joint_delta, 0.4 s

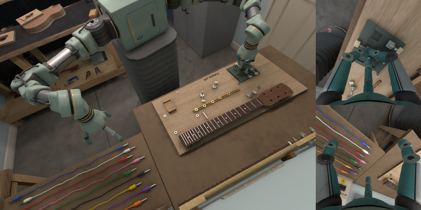R joints 89 74 -80 109 -129 121 84, 419 -422 167, 1 0 -100, 0 100 0, 142, tips 0 -82 147, 71 41 147, -71 41 147. L joints 74 60 -81 102 -140 117 54, 452 383 55, -8 12 -99, 62 78 4, 3, tips 0 10 146, 7 -4 146, -8 -5 146. Torso joints 397. Base. Camera 795 -282 739, -51 17 -84, 53 83 -16

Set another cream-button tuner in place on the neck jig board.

R500499500499500500500500 L468529537514531448509497t500491495i490507494m509506494 B500500500
